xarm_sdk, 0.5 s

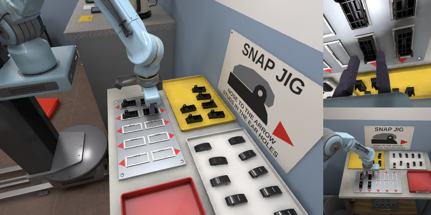R 490 -352 41, 0 -1 -100, 0 100 -1, 31. Camera 431 -810 442, 16 72 -68, 97 -23 -2
arm.set_servo_cartesian([490.3, -352.1, 41.1, -179.7, 0.2, -179.9])
arm.set_gripper_position(367)

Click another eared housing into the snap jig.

arm.set_servo_cartesian([578.6, -357.9, 56.3, -180.0, 4.4, -181.6])
